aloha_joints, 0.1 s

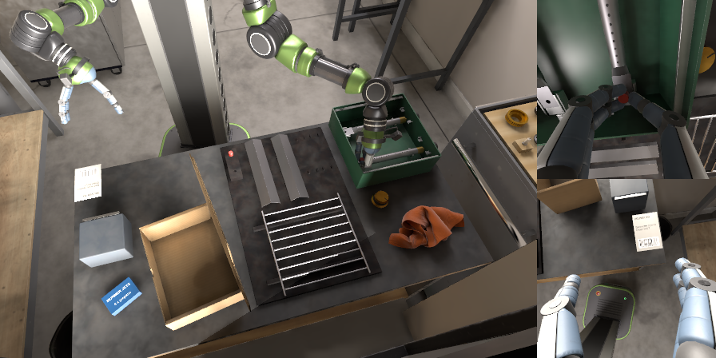R joints 5 -26 137 48 -97 71, 373 -142 219, 48 13 -87, 26 -97 0, 126, tips 0 -75 146, 12 74 147, -12 74 147. L joints 60 17 74 35 -70 117, 393 649 73, 0 0 -100, 100 6 0, 2, tips 0 10 145, 12 -9 146, -12 -9 146. Torso joints 734. Base. Camera 1009 386 982, -50 -2 -86, -5 100 0
[1.051, 0.295, 1.294, 0.606, -1.227, 2.046, 0.01, 0.000, 0.010, 0.145, 0.012, -0.009, 0.146, -0.012, -0.009, 0.146, 0.095, -0.449, 2.397, 0.834, -1.689, 1.241, 1.00, 0.000, -0.075, 0.146, 0.012, 0.074, 0.147, -0.012, 0.074, 0.147, 0.734, 0.000, 0.000, 0.000]

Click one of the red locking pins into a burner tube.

[1.051, 0.297, 1.268, 0.612, -1.209, 2.033, 0.00, 0.000, -0.002, 0.140, 0.012, 0.002, 0.142, -0.012, 0.001, 0.142, 0.092, -0.448, 2.397, 0.833, -1.688, 1.244, 1.00, 0.000, -0.075, 0.146, 0.012, 0.074, 0.147, -0.012, 0.074, 0.147, 0.734, 0.000, 0.000, 0.000]
